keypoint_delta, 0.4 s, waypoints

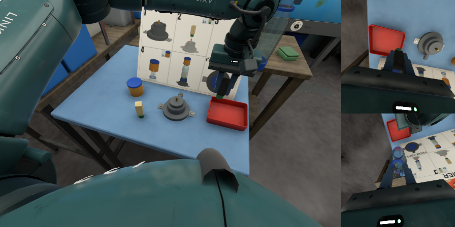R 266 86 404, -1 100 0, -94 0 34, 29. L 155 290 324, -1 100 0, -95 -1 31, 21. Base. Head 14 51. Camera 1171, 0 78 62, 100 0 0

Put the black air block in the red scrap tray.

R500500500488500504511500496 L542532493512500497489500504
